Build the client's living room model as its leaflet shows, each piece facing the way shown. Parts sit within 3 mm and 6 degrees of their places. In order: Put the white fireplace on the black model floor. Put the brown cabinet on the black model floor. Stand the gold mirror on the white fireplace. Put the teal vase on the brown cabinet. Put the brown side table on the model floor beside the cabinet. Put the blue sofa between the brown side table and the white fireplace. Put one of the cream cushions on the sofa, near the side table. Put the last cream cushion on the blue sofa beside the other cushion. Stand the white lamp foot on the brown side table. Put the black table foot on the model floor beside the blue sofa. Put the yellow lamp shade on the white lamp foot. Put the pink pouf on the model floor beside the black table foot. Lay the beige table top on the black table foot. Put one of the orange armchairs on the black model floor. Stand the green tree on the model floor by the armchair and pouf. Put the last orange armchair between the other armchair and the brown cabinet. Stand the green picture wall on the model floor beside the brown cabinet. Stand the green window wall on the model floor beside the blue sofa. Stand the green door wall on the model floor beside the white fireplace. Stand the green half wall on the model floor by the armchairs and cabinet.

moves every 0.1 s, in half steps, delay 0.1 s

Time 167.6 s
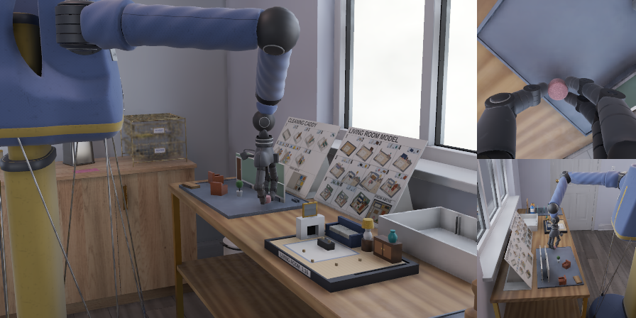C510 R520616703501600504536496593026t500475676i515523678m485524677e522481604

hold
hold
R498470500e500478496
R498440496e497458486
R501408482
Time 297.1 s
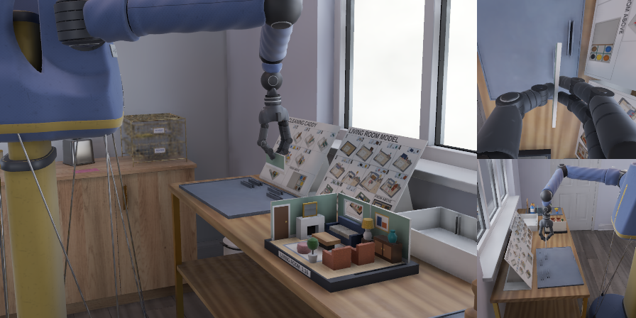C510 R531580727505600504593494536000t500487676i515510678m485510678e525462621

R529454381500528508500e471444391
R529482373500530510500e467482380
R530494371500530510500e465512384
R532496371500530508500e459512382
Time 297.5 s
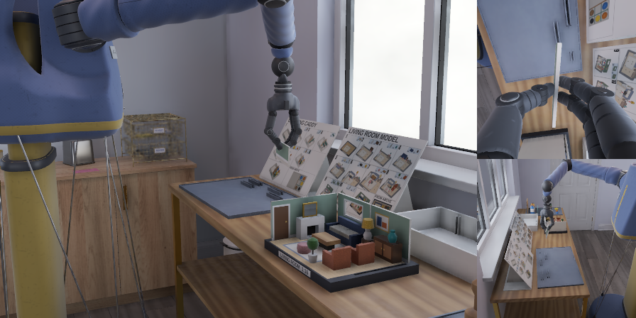C510 R536571702500600503598500518000t500487676i515510678m485510678e519452598

R530498371500530508500e455512388
R528498371500530508500e451512392
R528496371502530506500e446516398
R530496371502530506500e442514399
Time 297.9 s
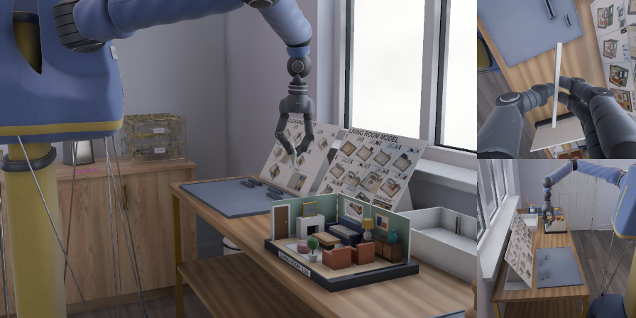C510 R543571674494600505600506495000t500487676i515510678m485510678e509455574

R530498371502530506500e442514409
R530498371502530506500e442512417
R532496371502530506500e441514421
R530496371504530506500e441514427
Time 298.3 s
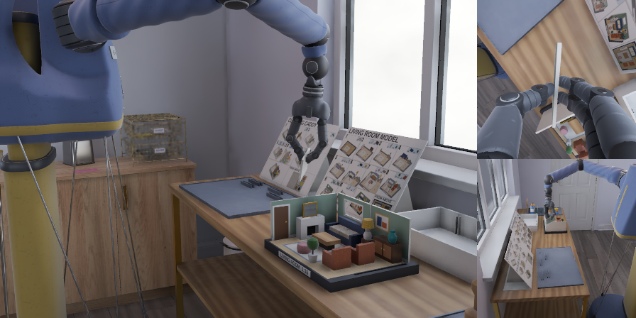C510 R550571646491599509596511473000t500487676i515510678m485510678e496457553

R530498369504530506500e443516433
R528498371504530504500e446514444
R530496371504530504500e450514450
R530496371504530504500e456514458
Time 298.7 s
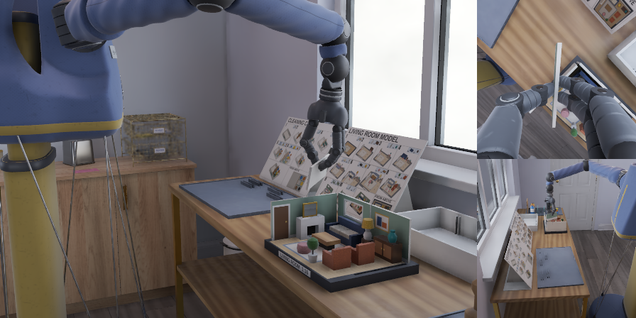C510 R556571617489598515587517453000t500487676i515510678m485510678e483460539

R530496371504530504500e462514464
R528496371504530504500e465510470
R528496371504530502500e471510477
R527498373504528502500e479512483
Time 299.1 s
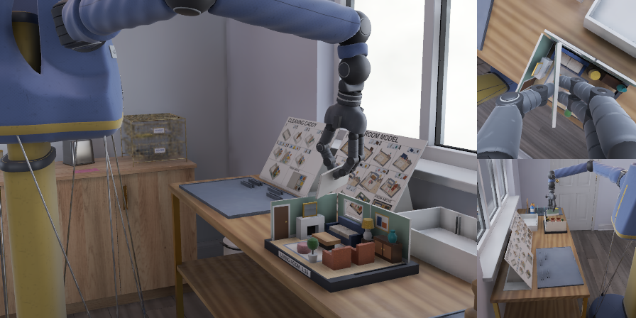C510 R563571589490597522574523436000t500487676i515510678m485510678e473462530

R527496381506526502500e487510487
R522496403504522500500e494510494
R517498425502518500500e500508498
R513504438500516500500e506508504
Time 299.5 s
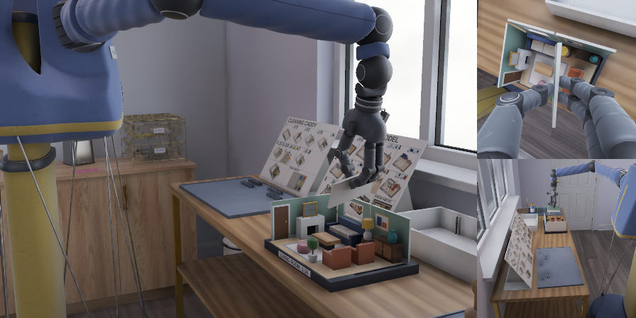C510 R569571564493595529560527424000t500487676i515510678m485510678e469464526

R514506445500514500500
R516510449502512500500
R516520453502512500500
R514532457502512500500
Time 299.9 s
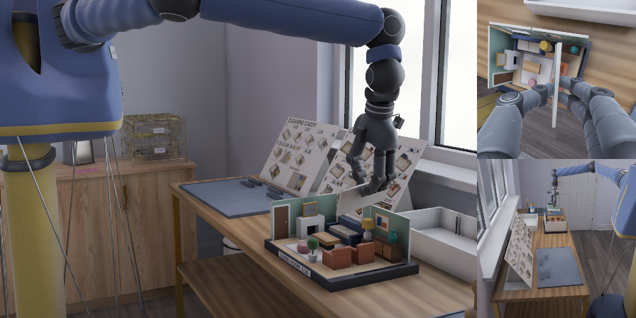C510 R573573551495595531551529419000t500487676i515510678m485510678e469465526

R516538463502512500500
R515544475500510498500
R515548483500508498500
R510550490
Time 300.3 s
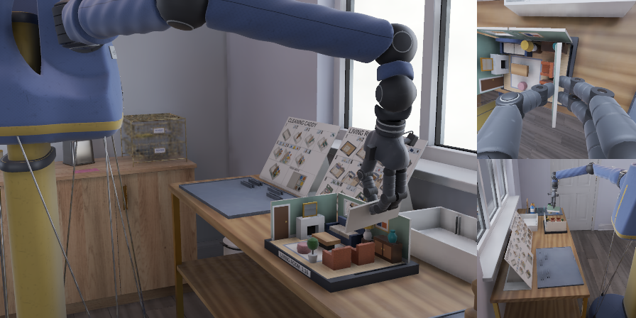C510 R577582543497594534544531416000t500487676i515510678m485510678e473469529

R512554497500504498500
R512554503
R510554506
R508550510500502500500
